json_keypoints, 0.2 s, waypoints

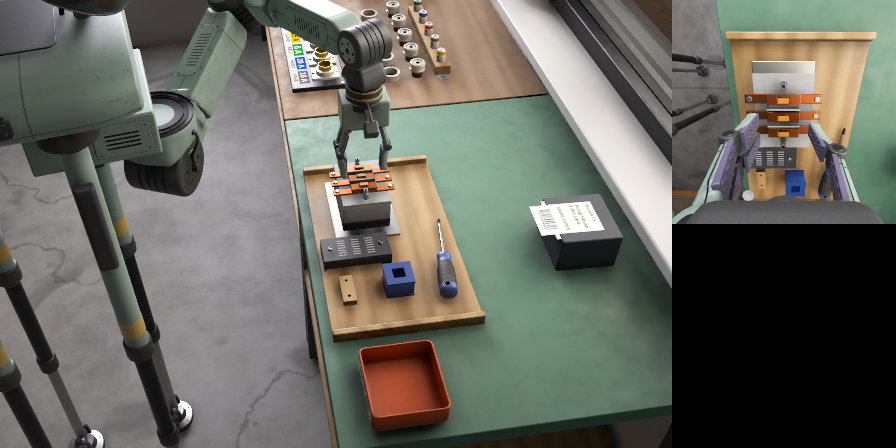R 576 -67 132, 0 0 -100, 99 -15 0, 63. Base. Camera 219 -1094 1012, 20 69 -69, 96 -30 -1
{"arm": {"points": [575.7, -66.7, 251.8, 534.8, -60.4, 131.8, 616.4, -73.2, 131.7]}, "base": [0.0, 0.0, 0.000]}

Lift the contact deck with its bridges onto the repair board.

{"arm": {"points": [574.9, -67.2, 228.6, 534.0, -60.9, 108.6, 615.5, -73.7, 108.5]}}
